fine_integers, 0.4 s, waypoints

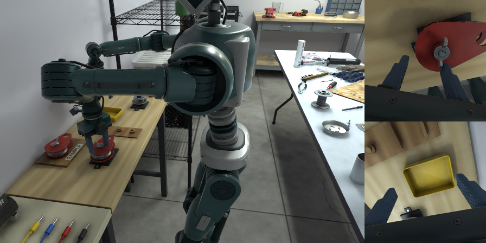R 562 -241 143, 0 0 -100, 99 -16 0, 100. L 424 92 86, -1 -1 -100, -47 -88 1, 54. Base. Camera -27 864 669, 15 -86 -49, -98 -17 0
56192,-24129,14287,23860,20399,64,10015,42380,9243,8558,30405,-7621,-61,5423,0,0,0

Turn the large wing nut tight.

56175,-24120,14260,23845,20390,71,10015,43675,6259,7597,30613,-7137,-128,4423,2,0,0
